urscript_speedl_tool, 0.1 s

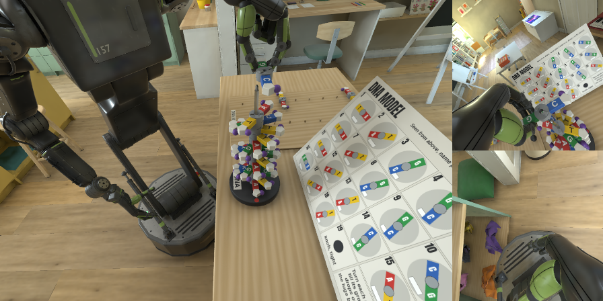R -377 762 460, 70 48 54, -4 77 -64, 96, tips 15 -12 123, 21 106 124, 4 106 125, -13 107 122, -28 104 102. L 54 165 381, 1 100 -9, -100 1 0, 11, tips 15 -35 124, 24 -60 125, 6 -60 125, -10 -42 56, -22 -41 51. Base. Camera 1307, -6 71 70, 100 8 0

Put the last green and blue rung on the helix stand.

speedl(in_tool([0.000, 0.000, 0.000, 0.00, 0.00, 0.00]), a=5) # right
rq_move(0) # right
set_thumb([0.000, 0.000, 0.000]) # right
set_index([0.000, 0.000, 0.000]) # right
set_middle([0.000, 0.000, 0.000]) # right
set_ring([0.000, 0.000, 0.000]) # right
set_little([0.000, 0.000, 0.000]) # right
speedl(in_tool([0.003, 0.020, 0.006, 0.07, -0.03, 0.05]), a=5) # left
rq_move(255) # left
set_thumb([0.000, 0.000, 0.000]) # left
set_index([0.000, 0.000, 0.000]) # left
set_middle([0.000, 0.000, 0.000]) # left
set_ring([0.000, 0.000, 0.000]) # left
set_little([0.000, 0.000, 0.000]) # left
set_base([0.000, 0.000, 0.00])
